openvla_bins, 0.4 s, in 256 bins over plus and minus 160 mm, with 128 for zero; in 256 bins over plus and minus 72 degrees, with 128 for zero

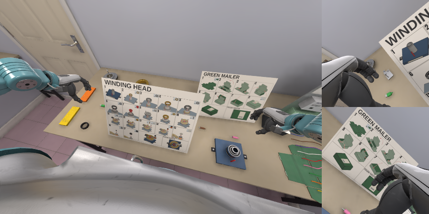R 435 81 488, 0 57 82, 24 -79 56, 57, tips 15 11 124, 24 83 125, 6 83 125. L -371 -61 516, 1 57 82, -5 82 -57, 63, tips 15 -8 124, 23 -86 125, 6 -87 125. Base. Head 14 55. Camera 667, 0 -58 -82

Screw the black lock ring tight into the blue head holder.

128 128 128 128 128 128 153 128 128 128 128 128 128 128 128 128 87 175 174 128 123 121 169 128 128 128 128 128 128 128 128 128 128 128 128 128 128
